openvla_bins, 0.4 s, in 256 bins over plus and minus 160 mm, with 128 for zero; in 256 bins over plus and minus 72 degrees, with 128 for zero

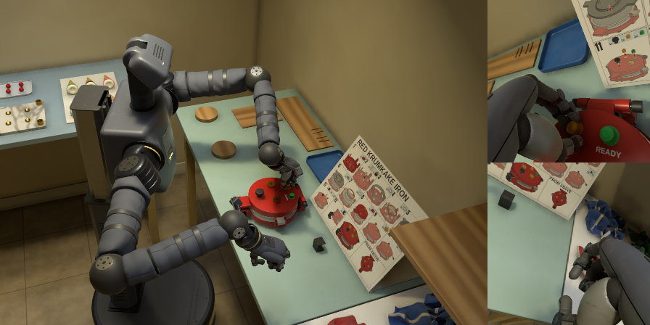R 69 281 1374, -4 75 66, 99 -6 13, 12, tips 18 28 107, 17 66 108, 7 43 74, -10 40 66, -21 39 59. L 154 77 1747, -3 76 65, -64 48 -59, 16, tips 14 -30 124, 23 -61 126, 6 -61 125, -10 -43 56, -22 -42 51. Base. Camera 1295, 4 -75 -66

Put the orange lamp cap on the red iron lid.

128 128 128 128 128 128 33 128 128 128 128 128 128 128 128 128 128 128 128 128 128 128 128 122 123 128 128 128 46 128 127 128 128 127 128 128 128 128 128 129 129 128 128 128 128 128 128
